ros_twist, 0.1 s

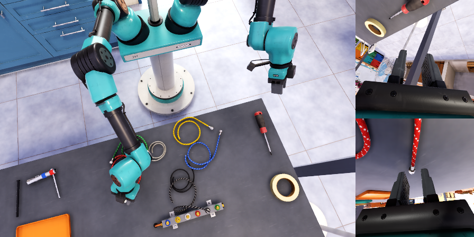R 889 -313 889, 40 -28 -87, 56 83 -1, 25. L 645 369 1060, 51 13 -85, -63 73 -27, 30. Camera 906 -84 1769, -32 6 -95, 25 97 -2

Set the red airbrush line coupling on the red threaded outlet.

right_twist: {linear: {x: 0.013, y: -0.011, z: -0.064}, angular: {x: -0.11, y: -0.06, z: 0.00}}
right_gripper: {position: 0.025}
left_twist: {linear: {x: 0.000, y: 0.000, z: 0.000}, angular: {x: 0.00, y: 0.00, z: 0.00}}
left_gripper: {position: 0.030}
